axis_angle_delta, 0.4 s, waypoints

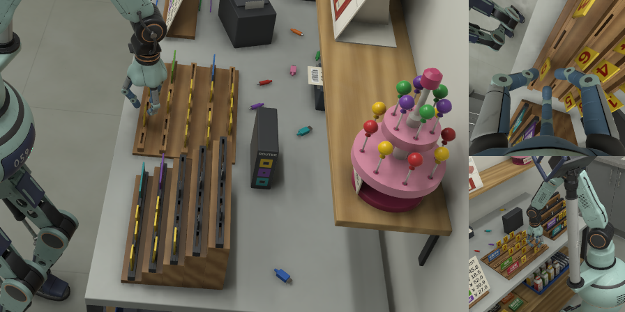R 307 201 910, 1 0 -100, 96 29 1, 30, tips 0 -23 146, 19 12 146, -20 12 146. Base. Camera 804 -989 2132, -14 67 -73, 94 32 11

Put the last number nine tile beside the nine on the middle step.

position: -0.1 0.0 -0.5; rotation: 0.83 0.44 0.34 0.1; gripper: 2.5; thumb: 0.0 0.5 0.0; index: -0.3 -0.2 0.0; middle: 0.3 -0.2 0.0
